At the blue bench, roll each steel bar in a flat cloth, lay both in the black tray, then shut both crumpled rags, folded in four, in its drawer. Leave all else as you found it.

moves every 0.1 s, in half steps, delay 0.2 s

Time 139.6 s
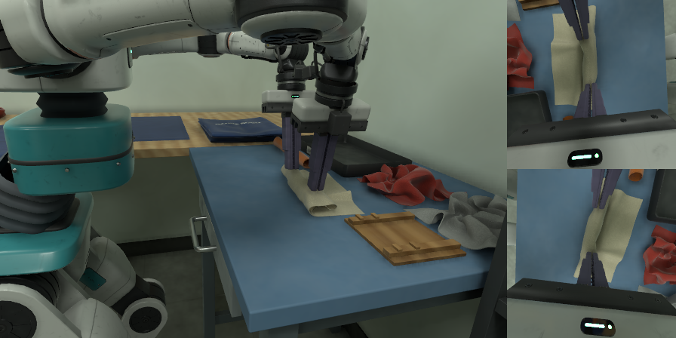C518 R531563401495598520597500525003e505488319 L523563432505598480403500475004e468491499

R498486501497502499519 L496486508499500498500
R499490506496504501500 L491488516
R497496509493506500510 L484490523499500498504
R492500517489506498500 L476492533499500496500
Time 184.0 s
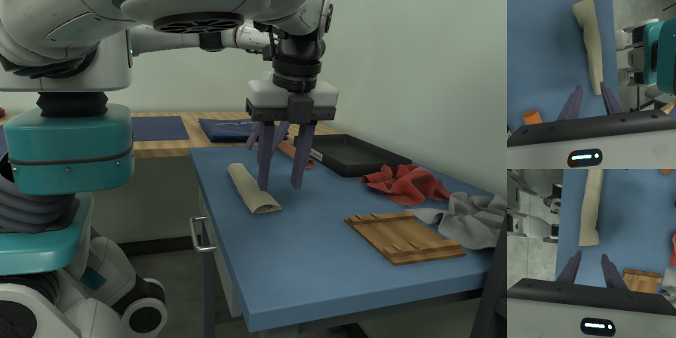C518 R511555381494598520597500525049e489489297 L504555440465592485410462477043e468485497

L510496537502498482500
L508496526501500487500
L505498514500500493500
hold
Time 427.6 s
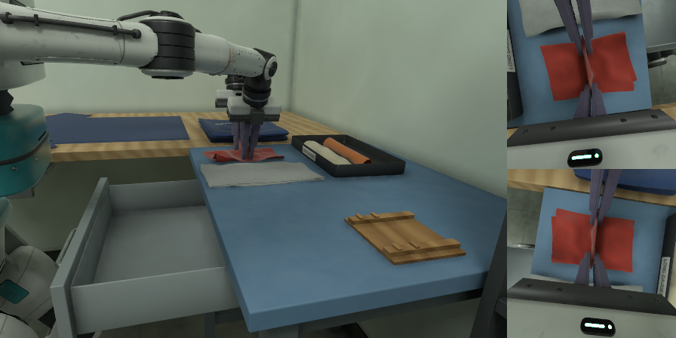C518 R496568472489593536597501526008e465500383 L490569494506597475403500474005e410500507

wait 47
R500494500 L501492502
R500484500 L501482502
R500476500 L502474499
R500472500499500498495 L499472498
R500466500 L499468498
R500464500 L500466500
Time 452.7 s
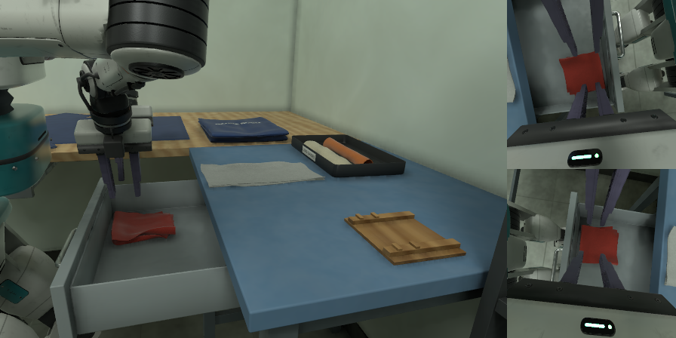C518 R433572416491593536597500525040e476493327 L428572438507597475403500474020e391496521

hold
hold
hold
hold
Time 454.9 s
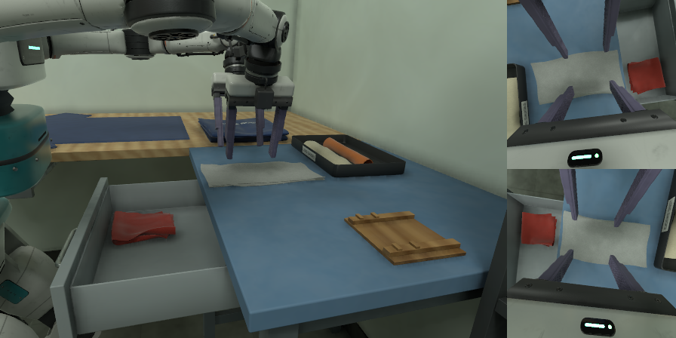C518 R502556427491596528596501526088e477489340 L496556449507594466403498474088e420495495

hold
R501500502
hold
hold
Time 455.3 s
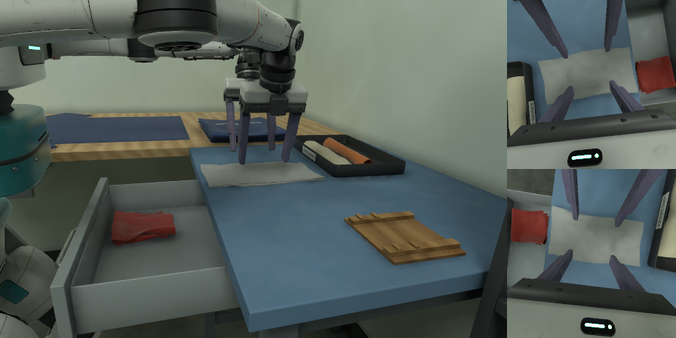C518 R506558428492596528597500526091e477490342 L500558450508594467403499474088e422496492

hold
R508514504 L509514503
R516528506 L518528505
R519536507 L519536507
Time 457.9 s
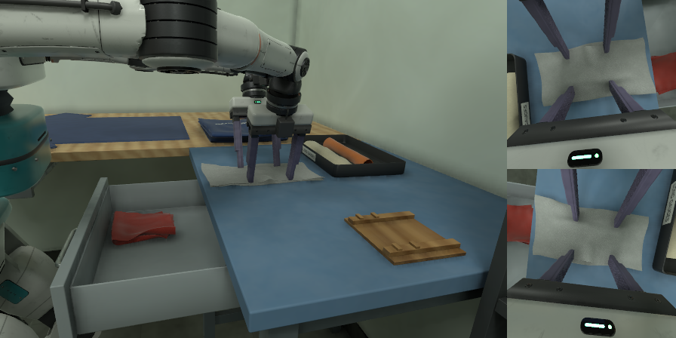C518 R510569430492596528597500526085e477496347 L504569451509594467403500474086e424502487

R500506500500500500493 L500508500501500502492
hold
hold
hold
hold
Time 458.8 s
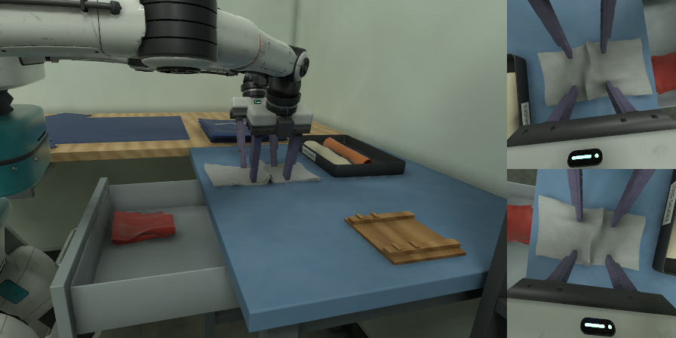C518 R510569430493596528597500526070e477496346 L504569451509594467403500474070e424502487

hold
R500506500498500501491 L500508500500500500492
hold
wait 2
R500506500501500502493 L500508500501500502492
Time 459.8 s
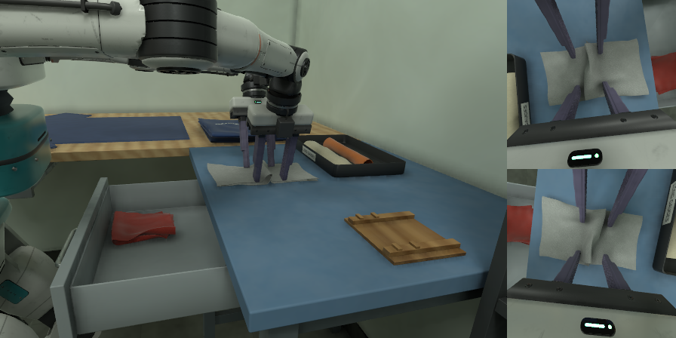C518 R510569430492596529597500526054e477497346 L504569451509594467403500474054e425502486

hold
hold
hold
R502506499498500501497 L500508500500500500497
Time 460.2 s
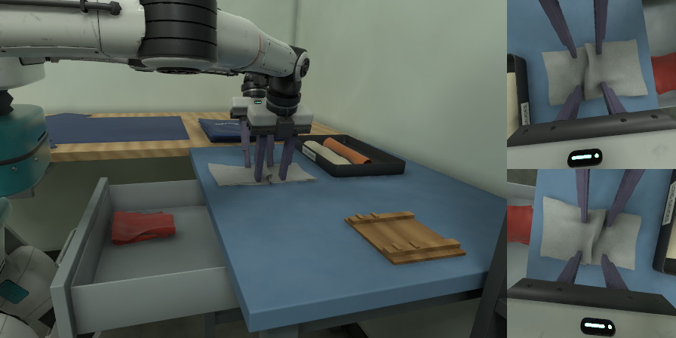C518 R510569430492595529597500526048e477497346 L504569451509594467403500474048e425502486

hold
R500506500
hold
hold
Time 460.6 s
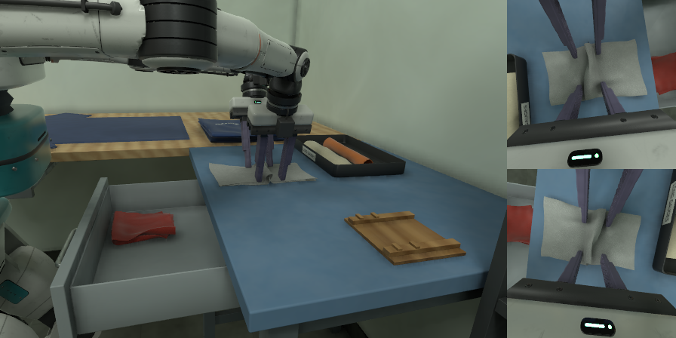C518 R510569430492596528597500526046e477497347 L504569451509594466403500474046e424502487

hold
R500506500500500500496 L498508501501500502496
hold
hold
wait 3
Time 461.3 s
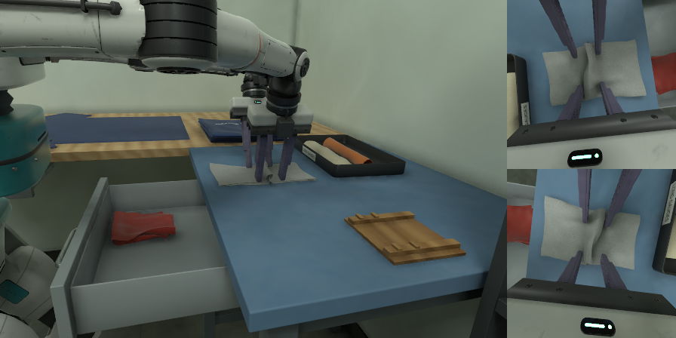C518 R510569430492596528597500526042e477497346 L504569451509594467403500474042e424502487

R500506500498500501494 L500508500500500500494
hold
hold
hold
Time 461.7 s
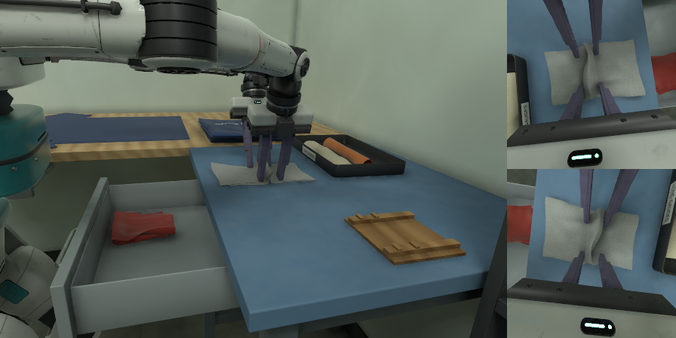C518 R510569430492596528597500526036e477497347 L504569451509594467403500474036e424502487

R500506500500500500492 L498508501501500502492
hold
hold
hold
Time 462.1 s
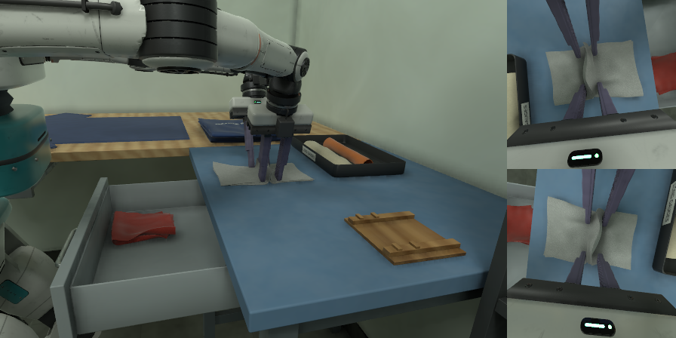C518 R510569430492596528597500526028e477497347 L504569451509594467403500474028e424502487

R501506497500500500492 L501508502500500500493
hold
hold
L499508503501500502500
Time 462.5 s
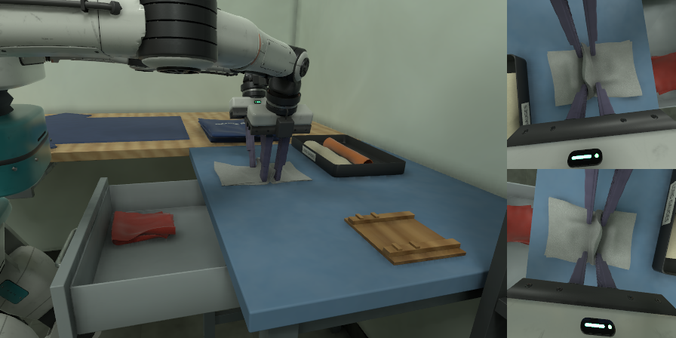C518 R510569430493596529597500526021e477497346 L504569451509594467403500474022e424502487

R500504500498500501490 L499506503501500502490
R500502500 L499504503
hold
hold
R500500500500500500496 L500504500500500500494
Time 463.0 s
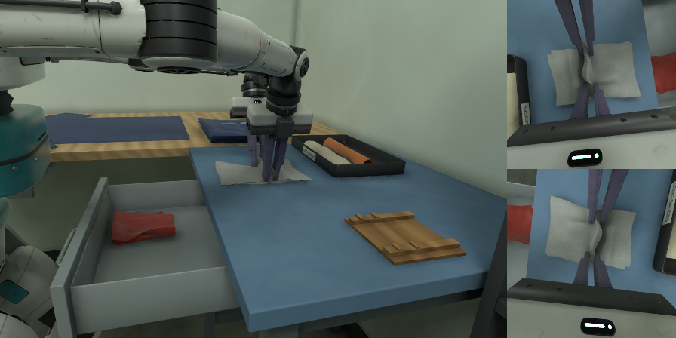C518 R510569430492596528597500526011e477496347 L504569451509594467403500474013e424502487

hold
R502500499 L498504501
R502500499500500500495
hold
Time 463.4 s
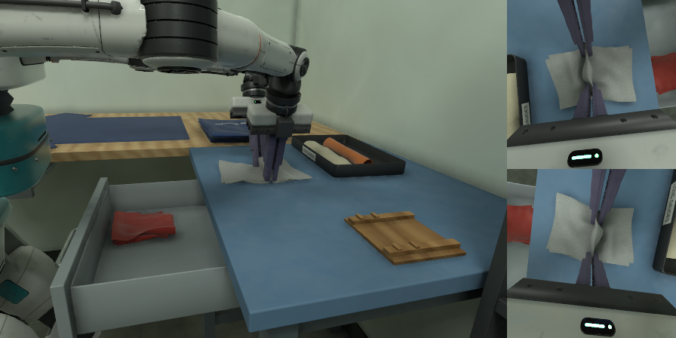C518 R510569430492596528597500526005e477496346 L504569451509594467403500474006e424502487

hold
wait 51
R500492500 L501494502
R500482500 L501484502
R500474500 L500476500
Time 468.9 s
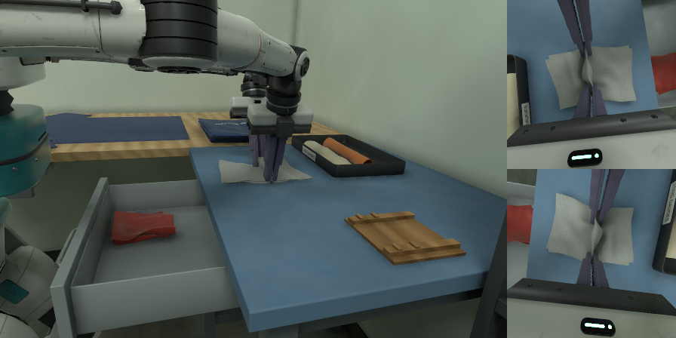C518 R510569430492596528597500526004e477496346 L504569451509594467403500474006e424502487

R500472500 L499470498
R500468500 L500466500
R500466500 L500464500
R500464500 L498466501
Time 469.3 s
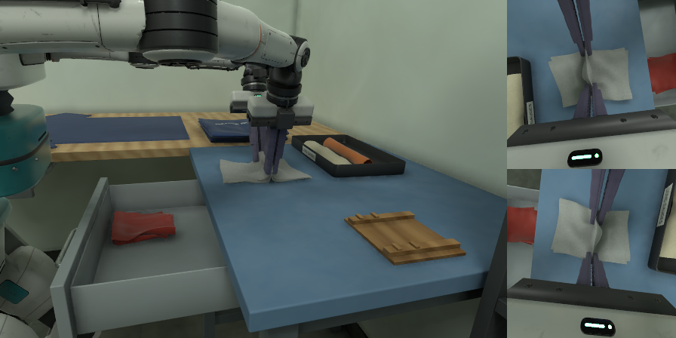C518 R510563430492596528597500526004e477493346 L504563451509594467403500474006e424499487

R500464500 L498464501
R499460498 L499460498
R498458497 L499456496
R498452494 L498452494
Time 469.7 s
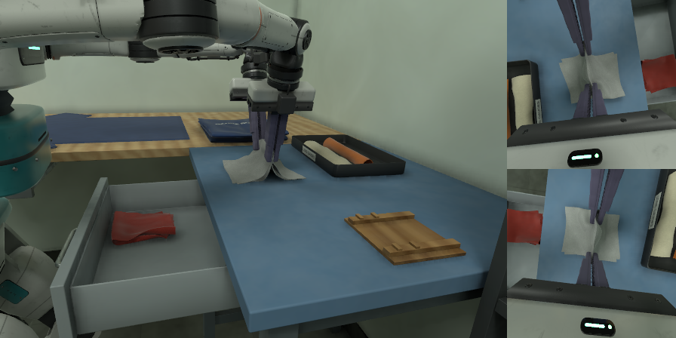C518 R510555430493596528597500526004e477489346 L504555451509594467403500474006e424495487

R497450492 L497450492
R496450491 L496450491
R496454491 L496454491
R497462492 L496462493
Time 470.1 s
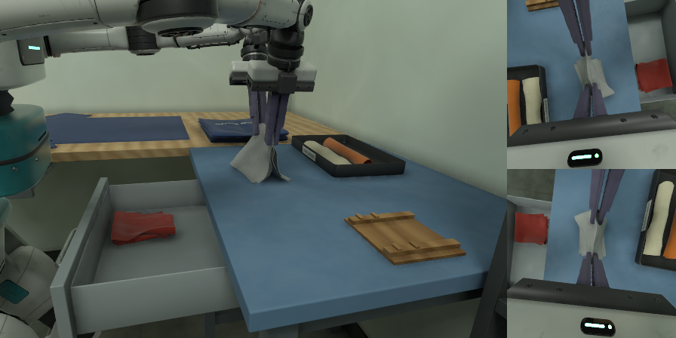C518 R509545428493596528597500526004e476485344 L504545450509594467403500474006e424489487

R497472495 L497472495
R498484497 L498484497
hold
hold
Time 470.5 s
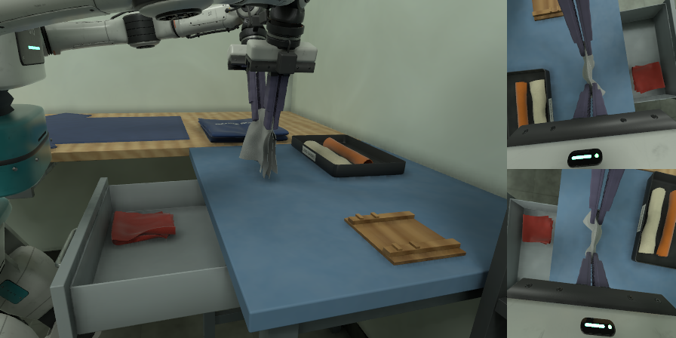C518 R509537427492596528597500526004e476482344 L503537449509594467403500474006e424486486

hold
B496500500
B484500500
B469500500
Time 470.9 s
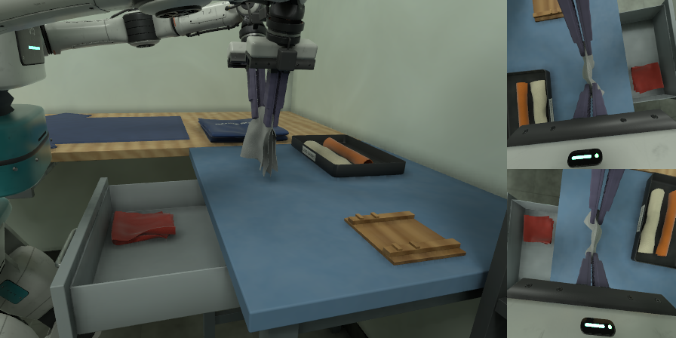C518 R509537427492596528597500526004e475482343 L503537448509594467403500474006e424486486

B459500500
B457500500
B466500500
B482500501
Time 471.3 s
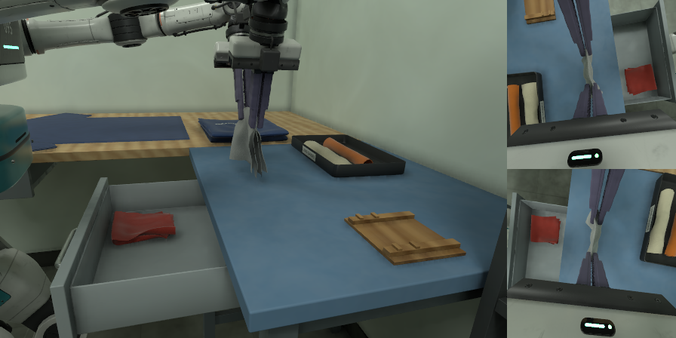C518 R496537422492596528597500526004e461482338 L490537443509594467403500474006e409486480

hold
hold
hold
L499498498
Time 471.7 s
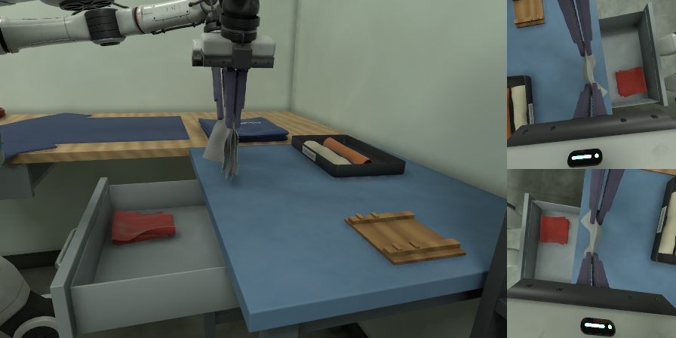C518 R489537419493596528597500526004e457482336 L483537441509594467403500474006e405486478

hold
hold
hold
hold
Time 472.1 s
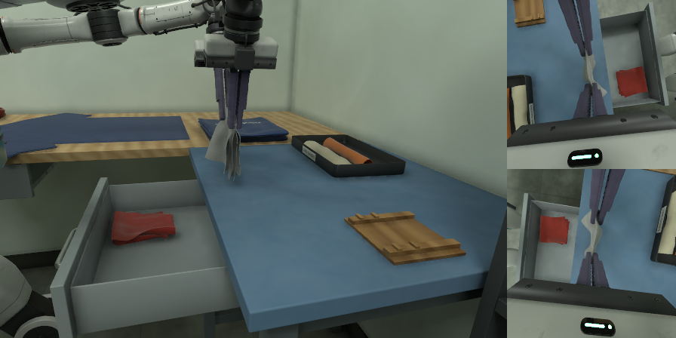C518 R489537419492596528597500526004e457482336 L484537441509594467403500474006e405486478

hold
hold
hold
hold
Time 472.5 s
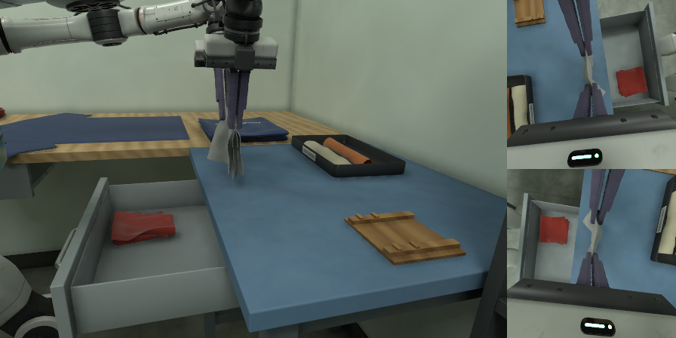C518 R489537419492596528597500526004e457482336 L484537441509594467403500474006e405486478

hold
hold
hold
hold
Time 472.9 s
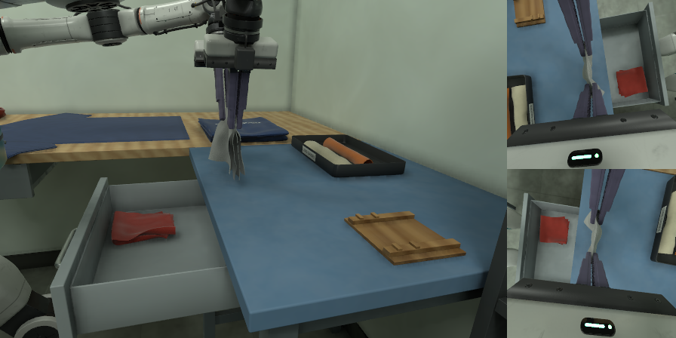C518 R489537419492596528597500526004e457482336 L484537441509594467403500474006e405486478

hold
hold
hold
hold
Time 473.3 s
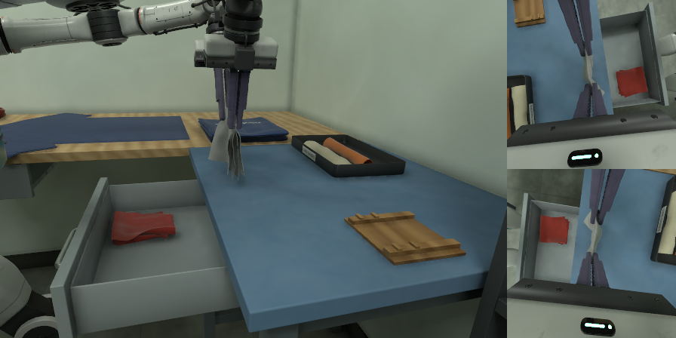C518 R489537419492596528597500526004e457482336 L484537441509594467403500474006e405486478

hold
hold
hold
hold
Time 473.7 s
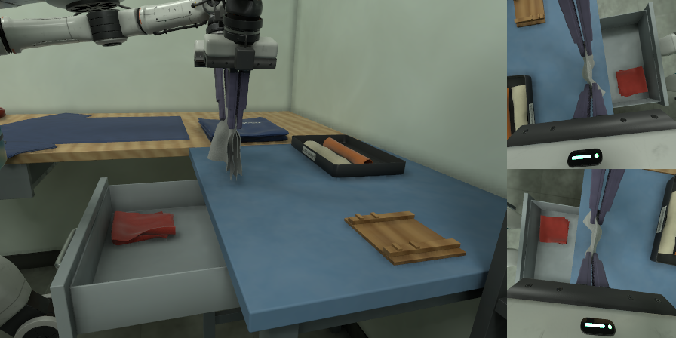C518 R489537419492596528597500526004e457482336 L484537441509594467403500474006e405486478

hold
hold
hold
hold
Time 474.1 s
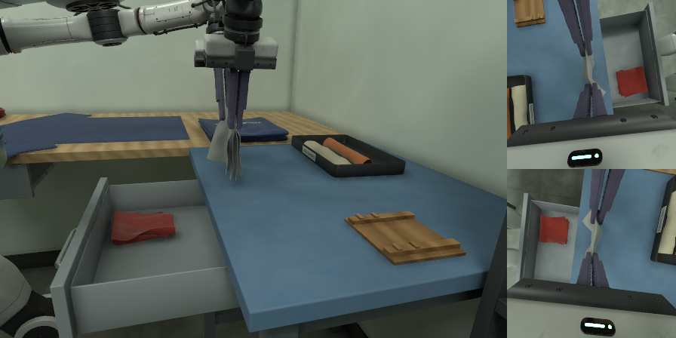C518 R489537419492596528597500526004e457482336 L484537441509594467403500474006e405486478

hold
hold
hold
R493500483501500497500 L493500483501500497500
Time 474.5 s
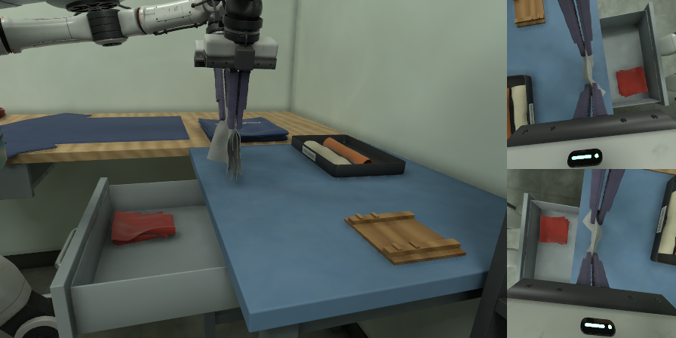C518 R489537419492596528597500526004e457482336 L484537441509594467403500474006e405486478

R488502465502500496500 L488502465501500494500
R484500451503500493500 L484502451501500494500
R481502443501500494500 L481502443501500494500
R480502439501500494500 L479502440503500493500
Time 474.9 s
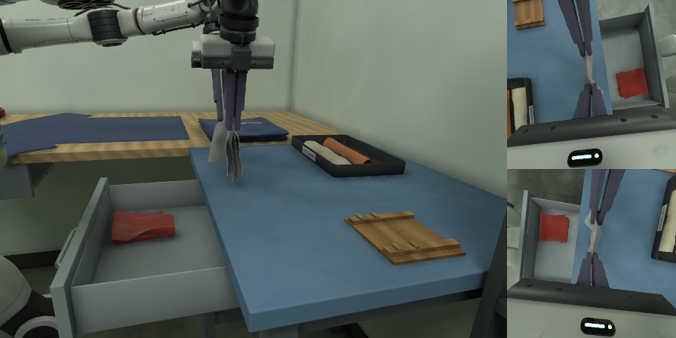C518 R488537414495596529597497526004e457482327 L482537436511594467403503474006e404486481

R478502435503500493500 L477500438503500491500
R477502438502500492500 L477502438502500492500
R477504441502500492500 L477504441502500492500
R474512443502500492500 L474510443502500489500
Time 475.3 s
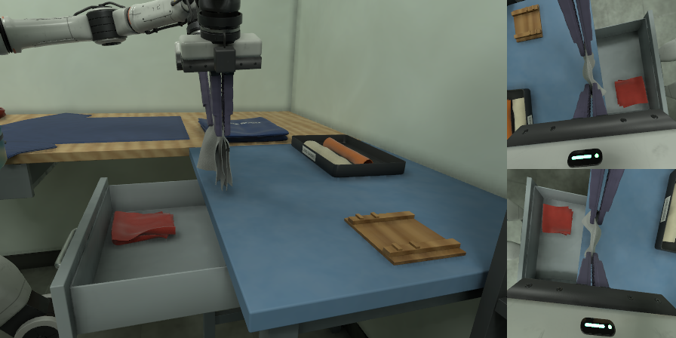C518 R483538399502595531596490525004e453482309 L477538421518594470404510474006e403485482

R472518444503500491500 L472518444502502489500
R470528445502498489500 L469528446502502489500
R471538450502498489500 L471538450502500489500
R476542458504500488500 L478542460503500486500
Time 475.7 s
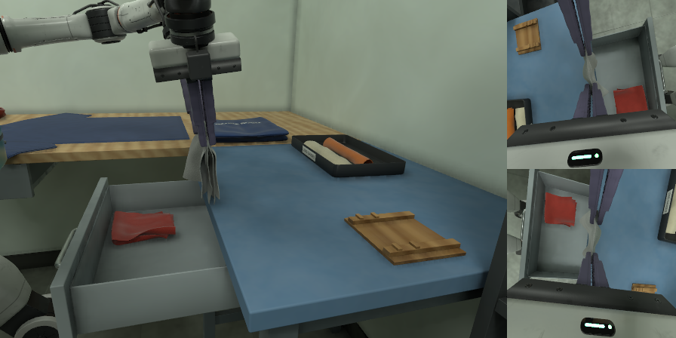C518 R477540389509594533595483525004e447486294 L472541410524593471405517475006e402485483

R486542468503500486500 L484542470503500486500
R494542480503500486500 L494540480504500488500
R501542490503500486500 L501542490504500488500
R504544495504500488500e488508486 L504544495503500486500
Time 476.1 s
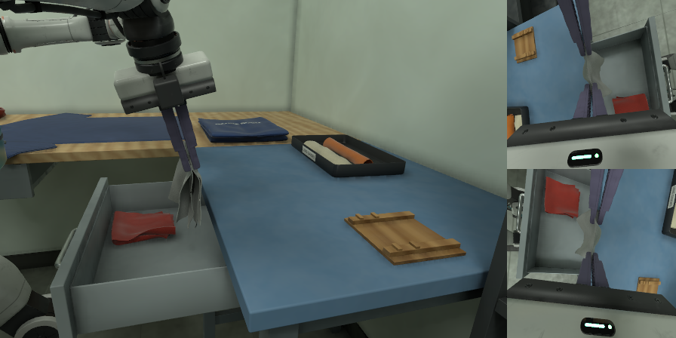C518 R473550380518592535593473525004e441491284 L467550402534590474407527475006e403487482

R505544497504500488500e491508490 L505544497501500487500
R505540497504500488500e492516491 L503540498502500489500
R503540498504500488500 L503538498502500489500e502510499
R506538501503500491500 L507538500503500491500
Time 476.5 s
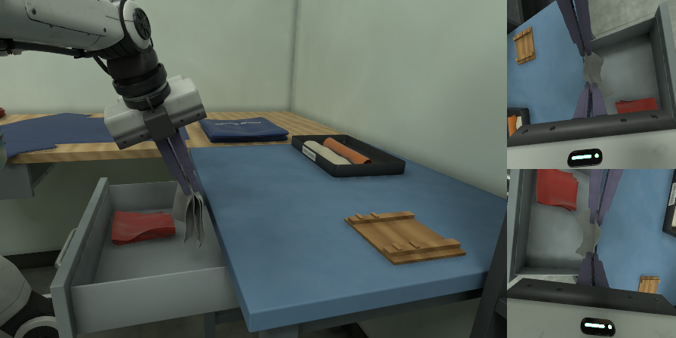C518 R474559379526589537590464524004e438493281 L468559401542587476410537476006e403491482

R508536502502500492500 L508536502503500491500
R511534502502500492500 L509534503502500492500
R512530504502500492500 L509532503501500494500
R509526503501500494500 L509526503501500494500
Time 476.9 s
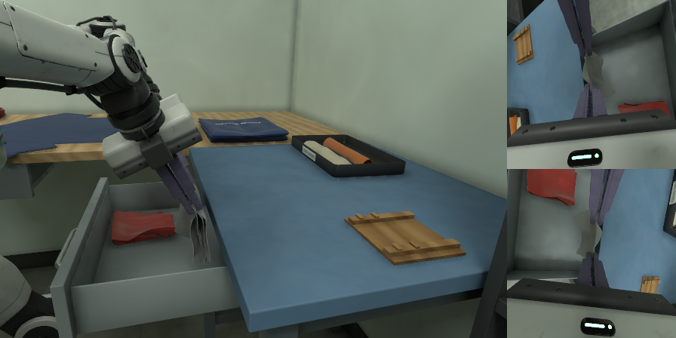C518 R475567379532586539587457523004e438496281 L470567401549585478413544477006e404494482

R508520502502500496500 L508520502
R504510499 L504510502501500497500
R502502499
R500500500 L500500500
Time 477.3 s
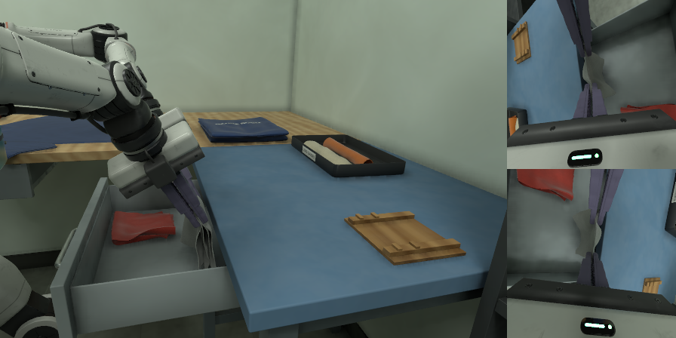C518 R477572380535585540586454523004e439498281 L472572402551583478415546477006e404497481

R500500500499500498500
hold
hold
hold
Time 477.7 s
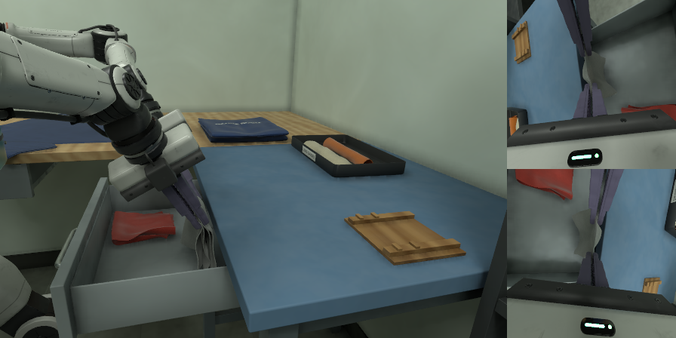C518 R477572380536585540585453523004e439498281 L472573402552583478415547477006e404497481

hold
hold
L501498502
hold
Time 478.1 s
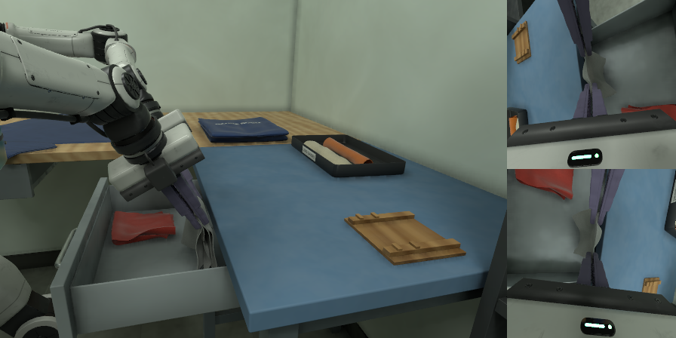C518 R477572380536585540585453523004e439498281 L472573402552583478415547477006e404497481

hold
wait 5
R493506497 L492506498
R485512496 L484514494
R477518494 L477518494
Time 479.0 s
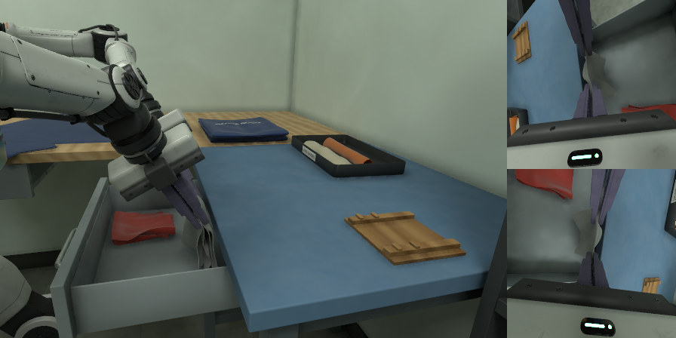C518 R477573380536585540585453523004e439499281 L472572402552583478415547477006e404497481

R474520493 L474518493
R471518493 L471518493
R467516491501500502500 L468518492501500502500
R467516491499500503500 L467516491499500503500
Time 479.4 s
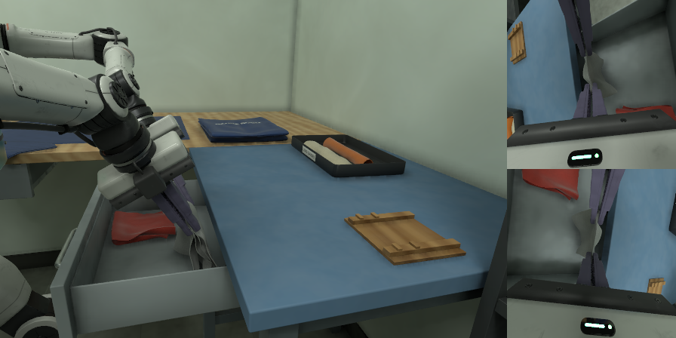C518 R472576379536584540585453523004e437500280 L466576400552583478415547477006e404500482

R467516491 L466516489498500504500
R466516492498500504500 L464516490499500506500
R464516490499500506500 L463516491
R467516491499500506500 L468516492499500506500
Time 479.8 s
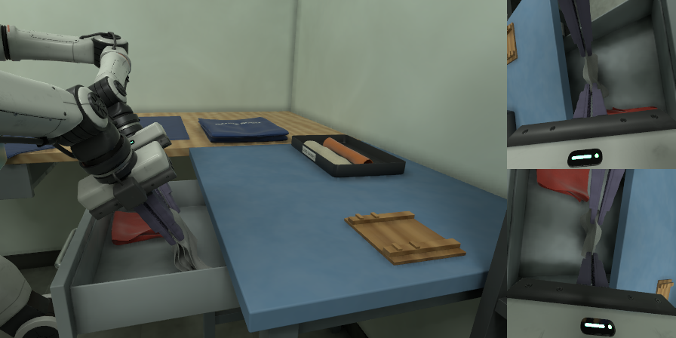C518 R465580377535585539586454523004e435502278 L459580398550584478414545477006e404503482

R474514493 L474514493
R485508496
L494502499e502494496
hold
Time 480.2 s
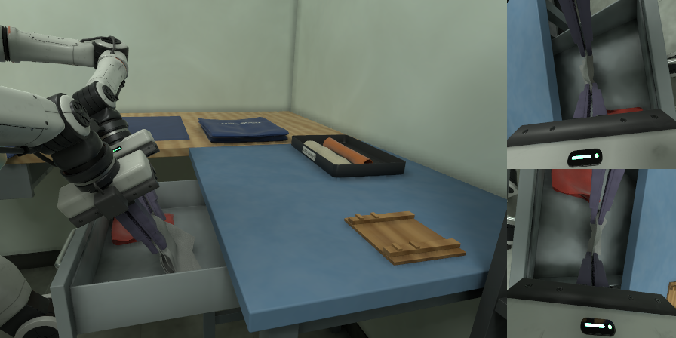C518 R458583375532586539587457523004e434503277 L453583397547585477413542476006e403505482

hold
L500500500
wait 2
R503500501
hold
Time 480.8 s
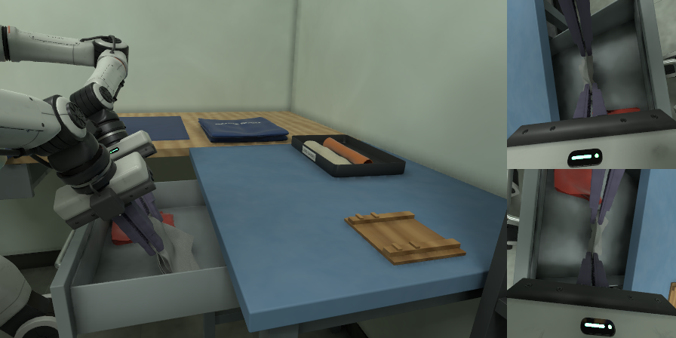C518 R458583375532587539587457523004e434503277 L453583397547585477413542476006e404504482

hold
hold
R492506498499500503500 L492506498499500503500
R482514495499500506500 L482514495499500506500
R476520492497500507500 L477520494497500507500
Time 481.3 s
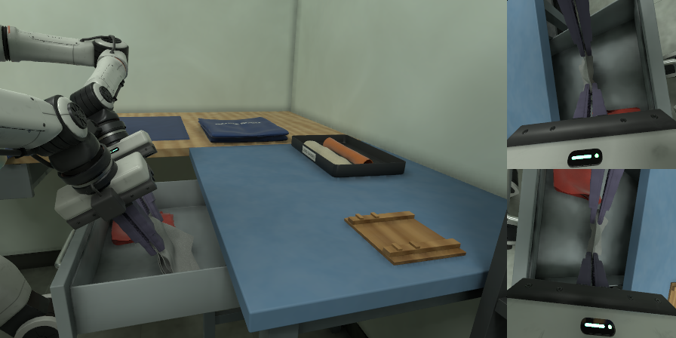C518 R458583375531587539588458523004e434503277 L452583397547585477412542476006e404504482

R473522492497500507500 L474522493497500507500
R474522493498500508500 L474522493498500508500
R474522493497500509500 L474522493498500508500
R474524493498500511500 L476524492498500511500
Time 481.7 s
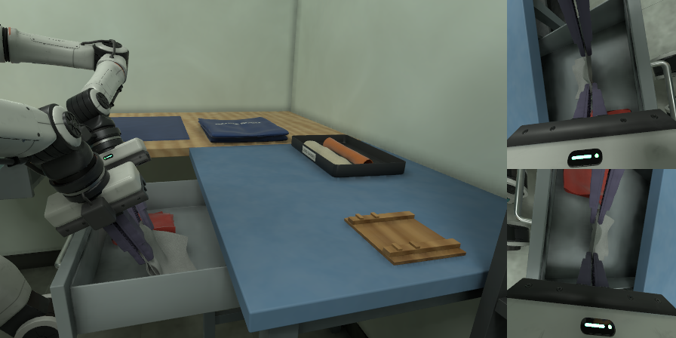C518 R452588373526589537590463524004e434504277 L447588395542587476410536476006e403507482

R477524494496500512500e508496504 L476524492496500512500
R477522494497500514500 L477522494496500512500
R479520495497500514500 L478522496496500515500
R479520495496500512500 L482518495496500512500
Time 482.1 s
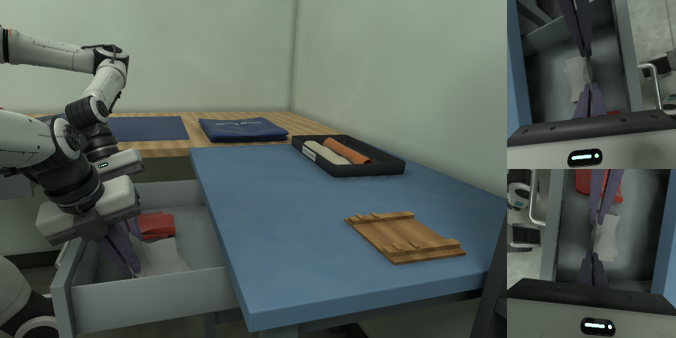C518 R447594372517592535593473525004e435504278 L441594394533591474407527475006e403510481

R485516496497500509500 L485514496497500509500
R492508498
R497502499499500503500 L497502499
hold
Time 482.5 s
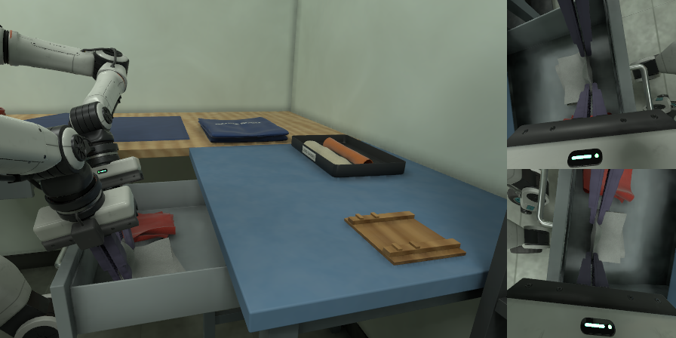C518 R444596371512593534594479525004e436505279 L438596393528592472406521475006e403511482

hold
R500498500500500500510 L500500500501500502506
R500498500499500503516 L500500500499500503514
hold
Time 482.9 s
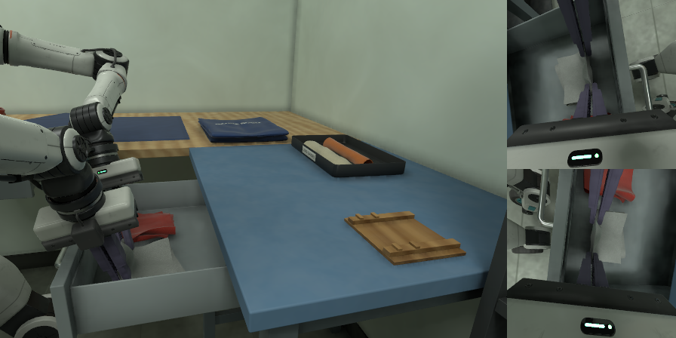C518 R444596371512593534595479525004e436505279 L438596393528592472405521475006e403511481

L500498500
R499498498498500501500 L500498500501500502500
R497498499 L499496498499500503500
R494494499499500506500 L494494499499500506500
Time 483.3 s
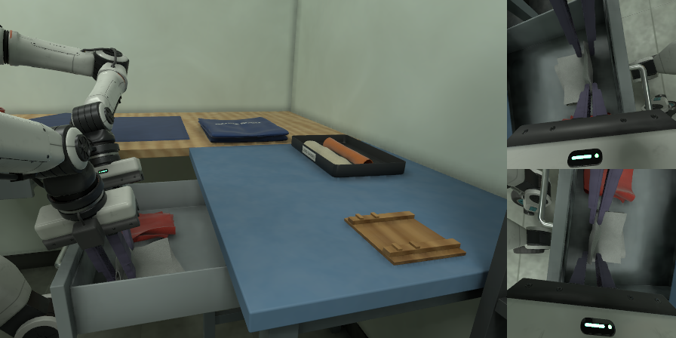C518 R444596371510594533595481525020e436505279 L438596393526592472405519475006e403511481

R491490497498500511500 L490490499498500511500
R488484496495500518500 L486486497495500518500
R485480496495500521500 L485482496495500521500
R486478497495500518500 L488476496495500518500
